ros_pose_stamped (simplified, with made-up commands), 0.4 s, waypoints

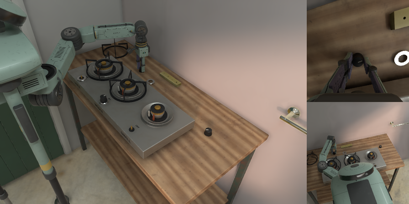R 804 110 26, 0 0 -100, -26 -97 0, 29. Base. Camera 68 -924 840, 47 59 -65, 79 -62 1
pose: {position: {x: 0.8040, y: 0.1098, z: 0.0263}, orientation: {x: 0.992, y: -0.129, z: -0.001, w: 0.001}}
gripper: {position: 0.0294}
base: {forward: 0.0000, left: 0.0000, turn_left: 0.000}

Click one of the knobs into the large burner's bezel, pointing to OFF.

pose: {position: {x: 0.7054, y: 0.1263, z: 0.1403}, orientation: {x: 0.998, y: 0.068, z: -0.001, w: 0.000}}
gripper: {position: 0.0191}
